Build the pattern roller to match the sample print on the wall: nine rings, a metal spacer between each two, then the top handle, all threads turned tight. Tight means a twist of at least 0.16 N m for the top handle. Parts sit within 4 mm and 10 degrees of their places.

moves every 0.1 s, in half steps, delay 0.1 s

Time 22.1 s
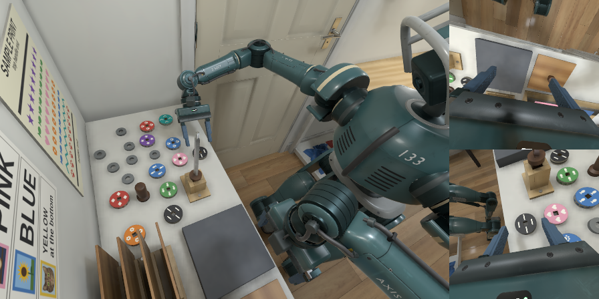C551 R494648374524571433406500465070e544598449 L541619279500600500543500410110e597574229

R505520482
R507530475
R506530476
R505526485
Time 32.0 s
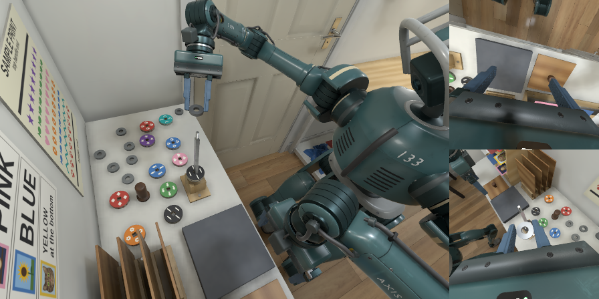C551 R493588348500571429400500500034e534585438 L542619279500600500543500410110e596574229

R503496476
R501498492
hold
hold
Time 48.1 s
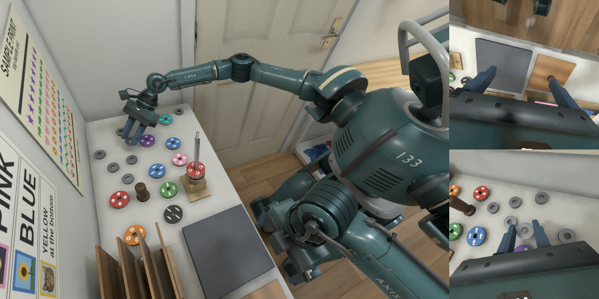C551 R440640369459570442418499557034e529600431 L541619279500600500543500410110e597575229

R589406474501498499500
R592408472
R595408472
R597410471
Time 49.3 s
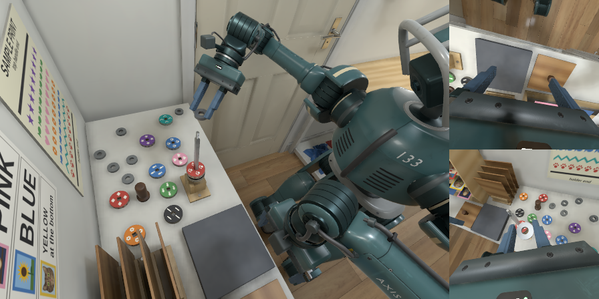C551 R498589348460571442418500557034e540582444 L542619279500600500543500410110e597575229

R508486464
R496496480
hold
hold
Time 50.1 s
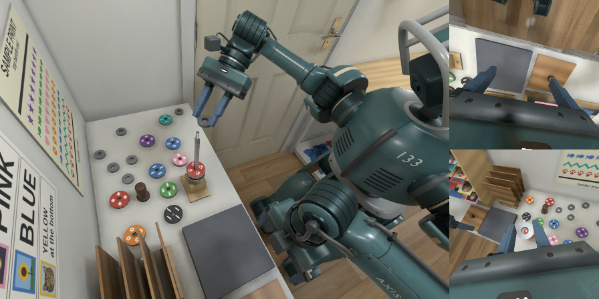C551 R495588338460571442418500557034e533579436 L541619279500600500543500410110e597575229

R482504476
R491506487
R496516496
R500526500
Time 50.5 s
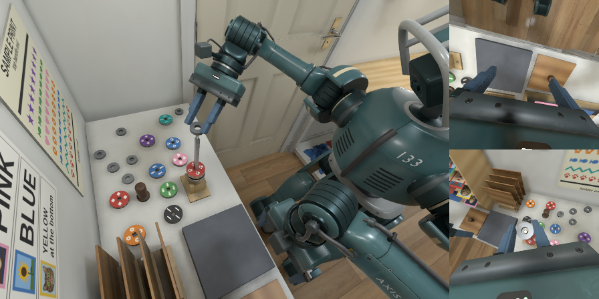C551 R492590335460571442418500557034e531580433 L542619279500600500543500410110e597575229

R500546500
R500564500
R500580500e509524519
R500588503e509524516
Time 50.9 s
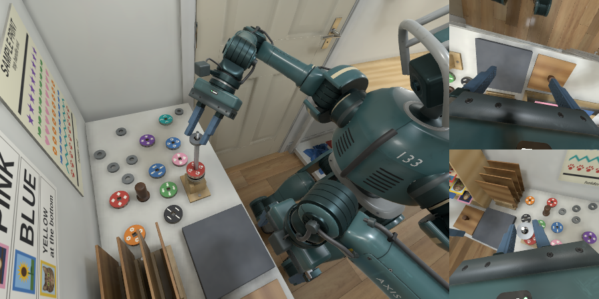C551 R492605335460571442418500557034e532584436 L541619279500600500543500410110e597575229

R500592500e506530513
R500592500e506528513
R500584500
R500572503
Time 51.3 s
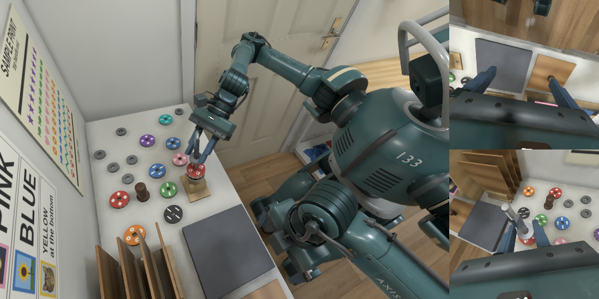C551 R492623335460571442418500557034e534590438 L542619279500600500543500410110e597575229

R501550501
R500530500
R500512500
R500504500
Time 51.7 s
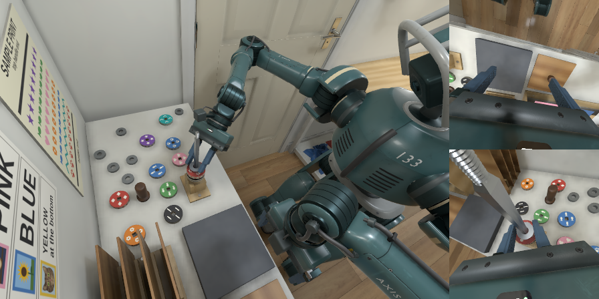C551 R492629335460571442418500557034e534592439 L541619279500600500543500410110e597575229

hold
hold
R500500500500502500510
R500500500500500500507
hold
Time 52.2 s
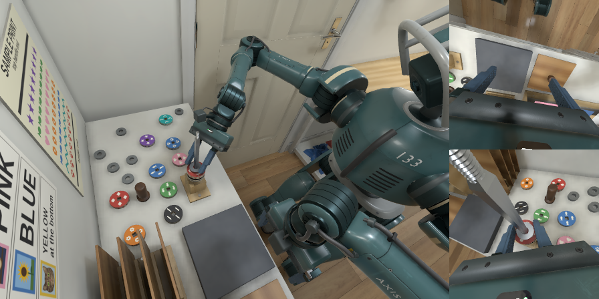C551 R493629335460571442418500557041e534592438 L541619279500600500543500410110e597575229

hold
R505498509500502500507
R515496526
R518490554500512500527
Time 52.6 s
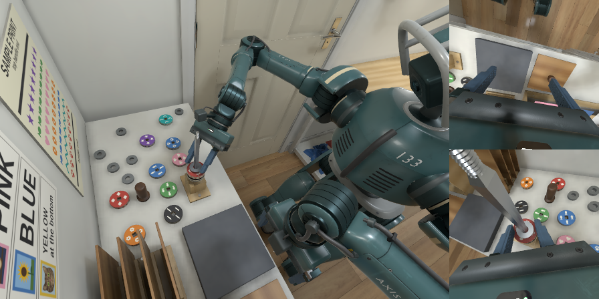C551 R495628338459571443419500558052e536592441 L541619279500600500543500410110e597575229

R512486583500532500500
R491486601501550501500
R465488608501566501500
R445494607500574500500
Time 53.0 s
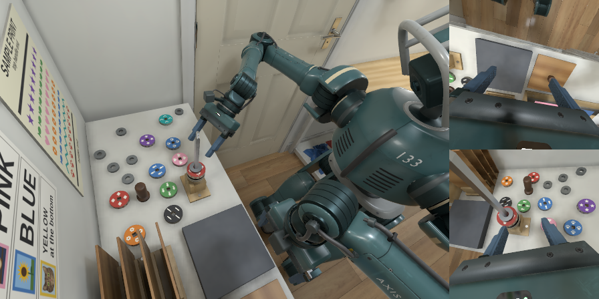C551 R492626357443571459441500581069e545592451 L542619280500600500543500410110e597575229

R437502607500576500500
R434512606501576501500
R435522605501576501500e489500491
R435536605501574499500e481502487
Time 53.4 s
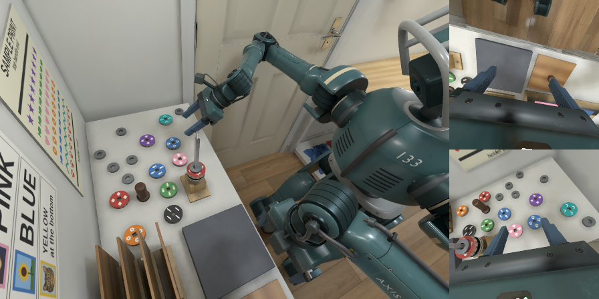C551 R479628379429571495493500600069e546593451 L541619279500600500543500410110e597574229

R437548604501572499500e478506482
R441560597501570501500e472508477
R445568591501568501500
R456564574501554501500
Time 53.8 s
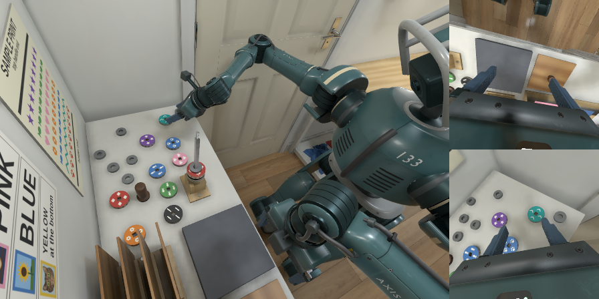C551 R466639401436571531544500590069e541594447 L542619279500600500543500410110e597575229

R470552545501532499500
R482534522501516499500
R491516508
hold
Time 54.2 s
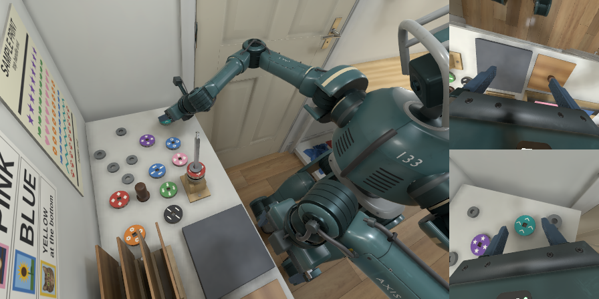C551 R461647407442571541558500582069e538596443 L541619279500600500543500410110e597575229

hold
R493512504
R485524508
R482532510
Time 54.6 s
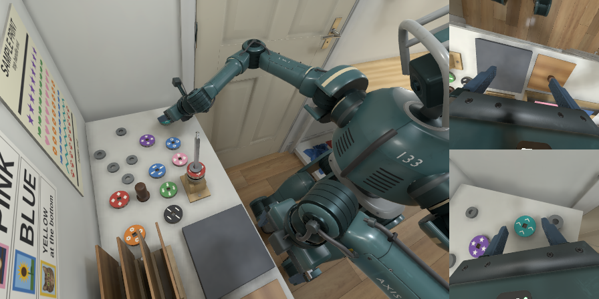C551 R460650408442571541557499582069e538597443 L541619279500600500543500410110e597575229

R484532509
R488528508
R493518504499498501474
R499510501
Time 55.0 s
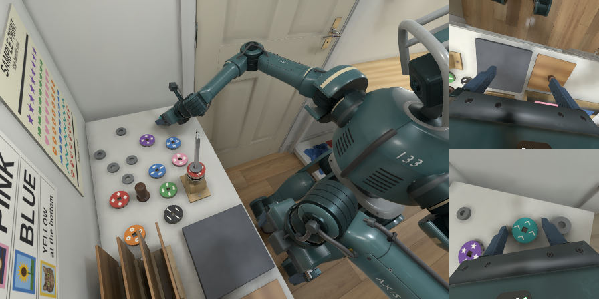C551 R457655410442571540557500582066e537599442 L541619279500600500543500410110e597575229

R500502500500500500500
hold
hold
R500500500
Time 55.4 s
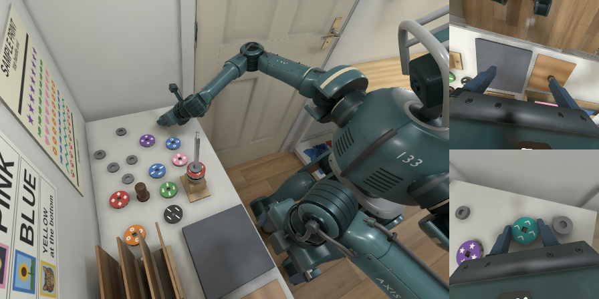C551 R457656410442571540557500582052e537599442 L541619279500600500543500410110e597575229

R500496500
R501480499500498500500
R505458490500490500500
R516432464500474500500
R528414438500458500500
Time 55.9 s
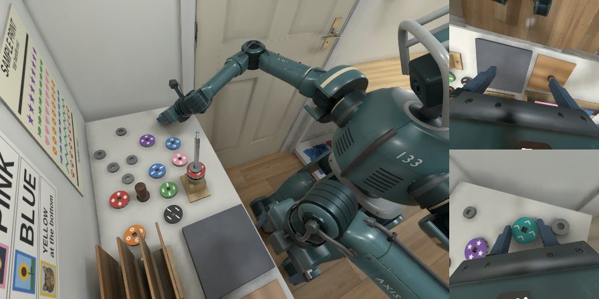C551 R460645405437571532546500589052e539597444 L541619279500600500543500410110e597575229

R538406419500448500500
R544408411500446500500
R548410409499446499500
R553410408499444499500
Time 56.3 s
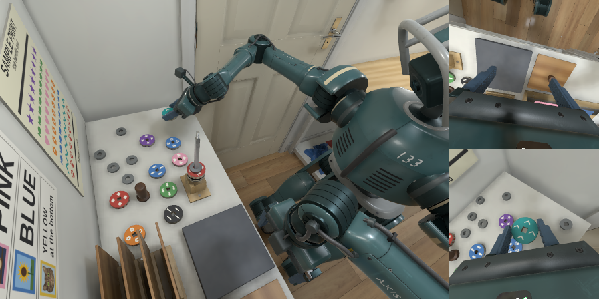C551 R469625386430571506508500600052e543593448 L541619279500600500543500410110e597575229

R557410410500444500500e507476505
R559410413500444500500
R563410415499444499500
R566414418499442499500
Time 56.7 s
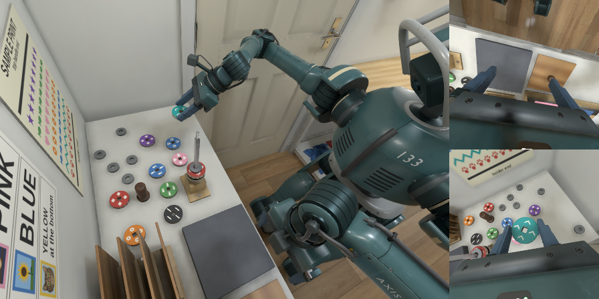C551 R481608370432571481472499596052e543588448 L541619279500600500543500410110e597574229

R570418422499438499500
R573422428499432499500
R571432435499428499500
R559446443499432499500e493486493
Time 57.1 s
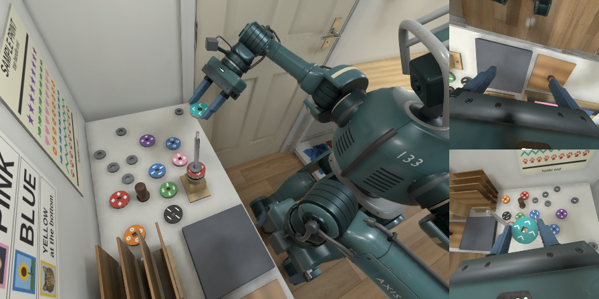C551 R498591353452571448426500567052e541585446 L542619279500600500543500410110e597575229

R533466452497450500500e490484485
R509484462500472500500e483490481
R499496477500488500500
hold
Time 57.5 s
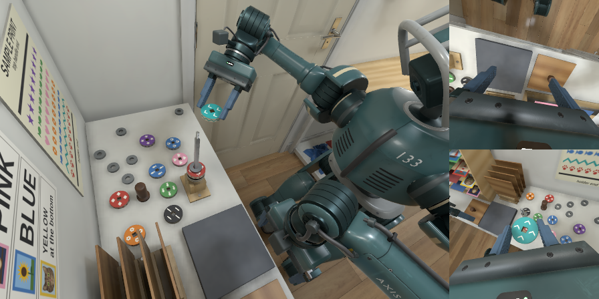C551 R500587346463571440415500552052e539583443 L541619279500600500543500410110e597575229

hold
hold
R487502482500500500500
R474502462
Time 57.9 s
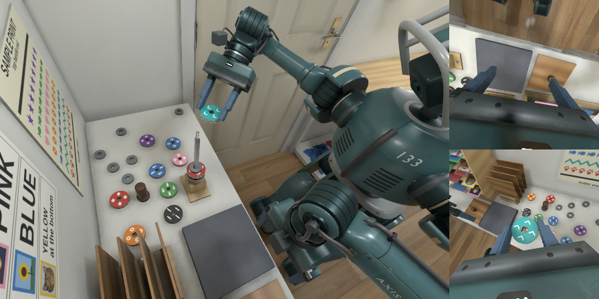C551 R499587345463571440415500552052e538582442 L542619280500600500543500410110e597575229

R468504448
R469506450
R478508463
R488510481
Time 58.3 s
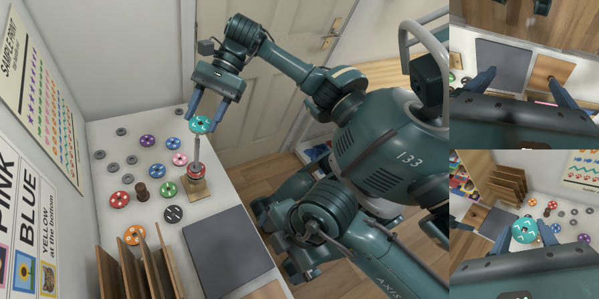C551 R493589335463571440414500552052e531581434 L541619279500600500543500410110e597575229

R496516493
R499526499
R499544501
R500560503
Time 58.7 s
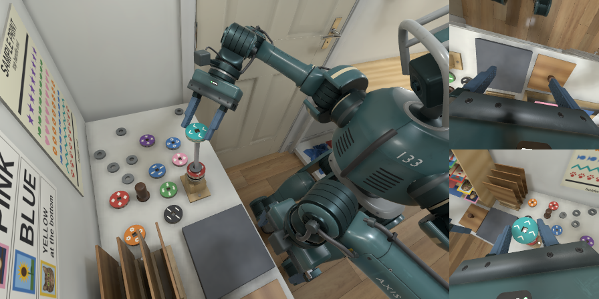C551 R492594334463571440414500552052e531583434 L541619279500600500543500410110e597575229

R501576501
R500586500
R500590500e510524518
R500586500e508518512
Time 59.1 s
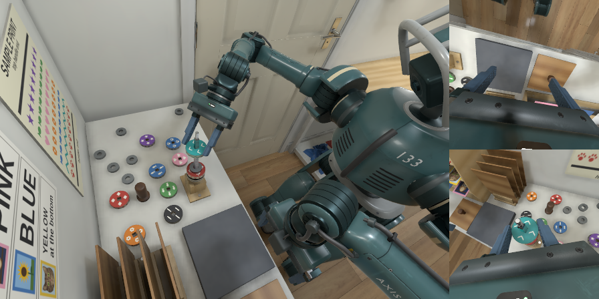C551 R492612334463571440414500552052e533589438 L541619279500600500543500410110e597575229

R500578500
R500568500
R500548503
R501530501
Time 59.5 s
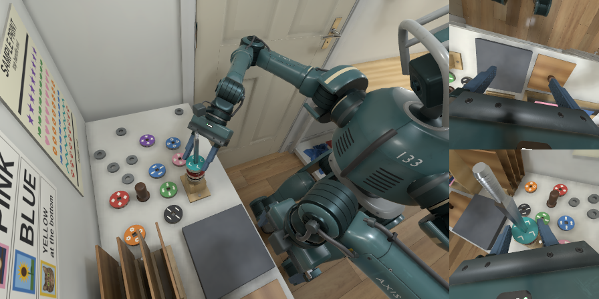C551 R492626334463571440414500552052e534593439 L541619279500600500543500410110e597575229

R500512500
hold
hold
R500500500500500500500
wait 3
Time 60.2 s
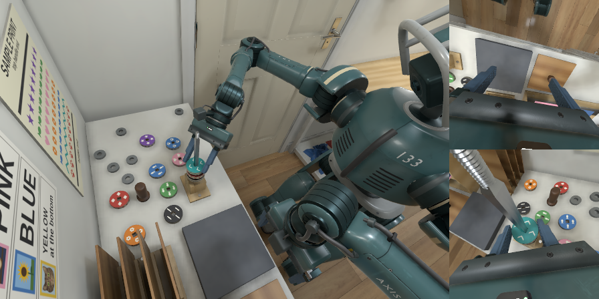C551 R493627335463570439414499552052e534593439 L542619279500600500543500410110e597575229

R499500499500500500510
R499500499500500500506
hold
hold
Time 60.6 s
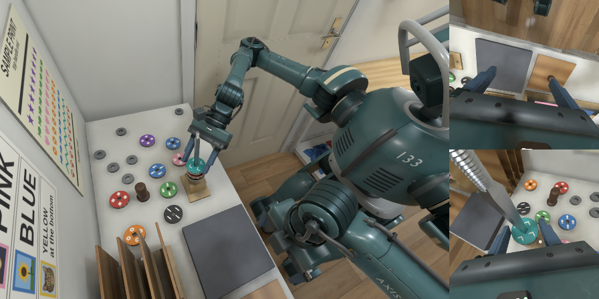C551 R492627334463570439414499552058e534593439 L541619279500600500543500410110e597575229

R504500507500500500508
R513500523
R516498545
R508494570499502499500
R486494587500506497486
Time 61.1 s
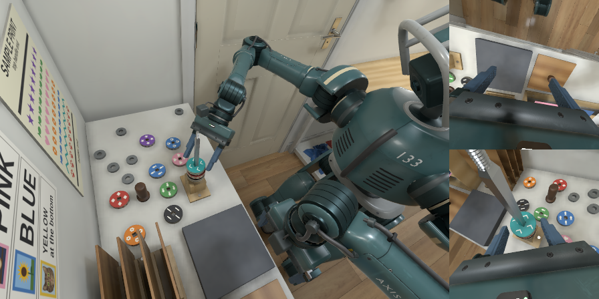C551 R495627341463570439414499552066e541593447 L541619279500600500543500410110e597575229

R450496592501508499500
R419500590500508500500
R400504586500510500500
R392508580500516500500
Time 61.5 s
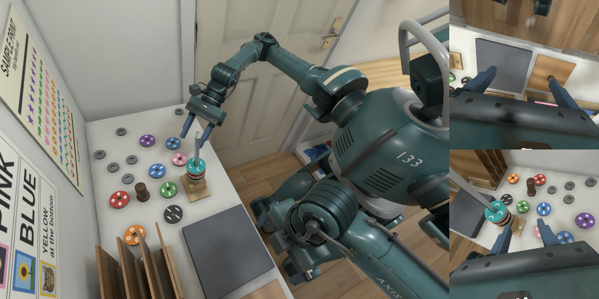C551 R480627363459571442418500558052e548593453 L542619279500600500543500410110e597575229

R388512572500520500500
R384514568500522500500
R381520562501522501500e465500472
R383528558501524501500
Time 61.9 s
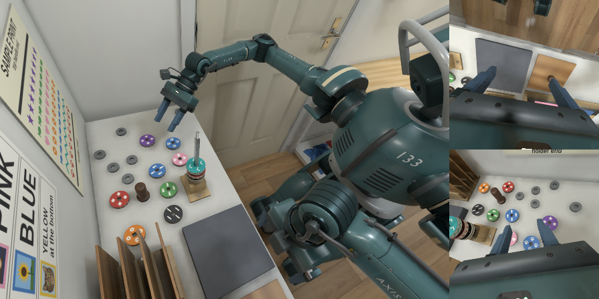C551 R455630378451571449428500569052e543594449 L541619279500600500543500410110e597575229

R386536555501522501500
R392548553500520500500
R395558547499518501500
R413560534500514503500
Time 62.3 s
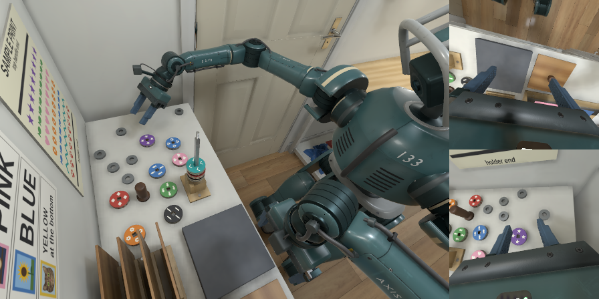C551 R435637388445571456437501578052e533598438 L541619279500600500543500410110e597574229

R442552513501510501500
R469536498
R486518493
hold
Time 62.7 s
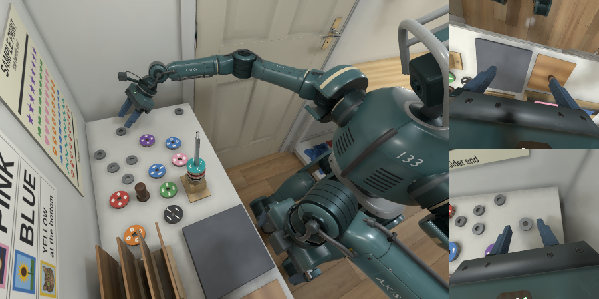C551 R424647391443571459442500581052e528601429 L541619279500600500543500410110e597574229

R500500500
hold
R497504497
R491516492
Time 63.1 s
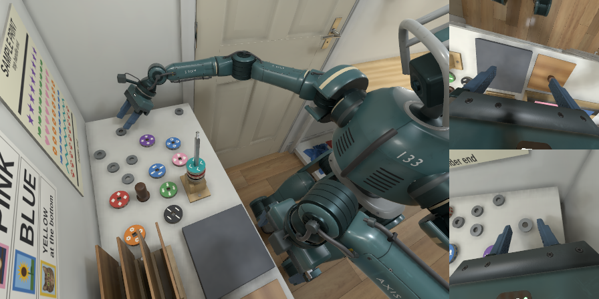C551 R424647391442571459442500582052e528602429 L542619279500600500543500410110e597574229

R484526488
R482532486
R485530486
R491524492
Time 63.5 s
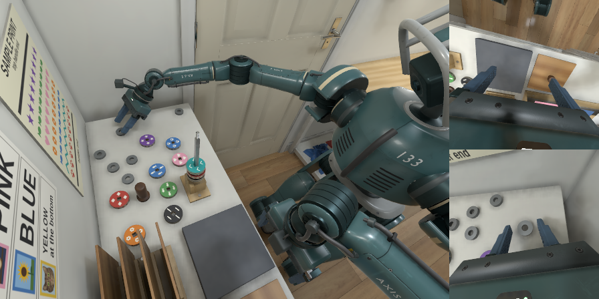C551 R420653389442571459442500581052e525605422 L541619279500600500543500410110e597574229

R495518497500500500473
hold
hold
hold
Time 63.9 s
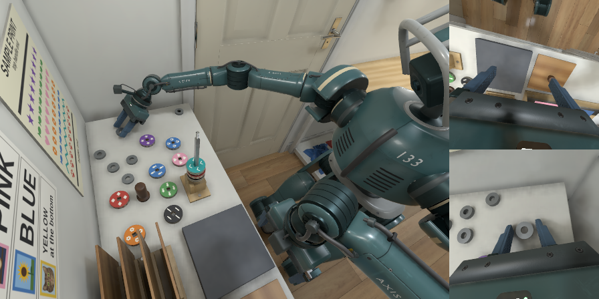C551 R419656388442571459442500581034e525606420 L541619279500600500543500410110e597574229

hold
hold
R501492499
R503474497
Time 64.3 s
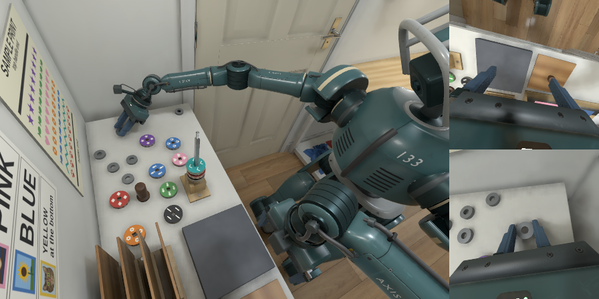C551 R420654388442571459442500581034e525606421 L541619279500600500543500410110e597575229

R515452492500498500500
R540432478500496500500
R563420463500494500500
R578416455500492500500
